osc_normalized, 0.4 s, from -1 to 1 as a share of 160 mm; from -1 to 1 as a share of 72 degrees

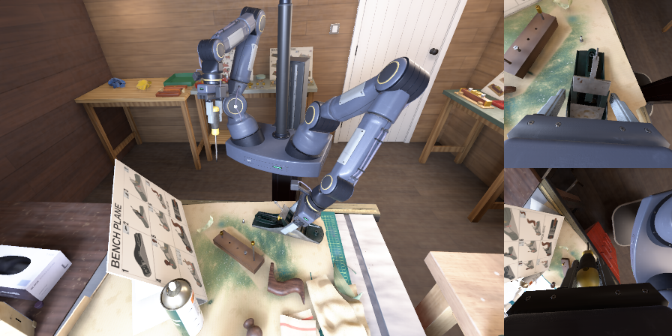R 299 -140 316, 24 6 -97, -96 14 -23, 32. L 416 195 47, 6 -57 -82, -100 -10 -1, 84. Base. Camera 939 345 670, -71 -38 -59, -44 90 -5

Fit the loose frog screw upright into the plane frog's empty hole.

[0.000, 0.000, 0.000, 0.000, 0.000, 0.000, 0.99, -0.006, -0.010, 0.121, -0.001, 0.006, -0.054, -0.46, 0.000, 0.000, 0.000]
